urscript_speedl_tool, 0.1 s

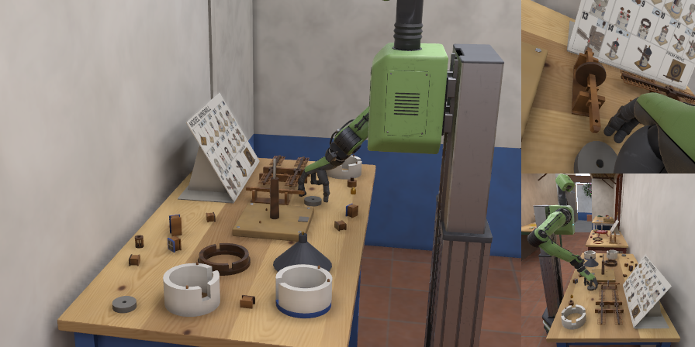R 168 815 2075, -4 100 -7, -77 2 64, 75, tips 15 2 125, 24 92 126, 6 91 125, -10 40 66. Base. Camera 1643, 0 34 94, 100 0 0

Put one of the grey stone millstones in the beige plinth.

speedl(in_tool([0.002, 0.003, 0.029, 0.00, 0.07, -0.04]), a=5)
rq_move(56)
set_thumb([0.000, 0.000, 0.000])
set_index([0.000, 0.000, 0.000])
set_middle([0.000, 0.000, 0.000])
set_ring([0.000, 0.000, 0.000])
set_base([0.000, 0.000, 0.00])
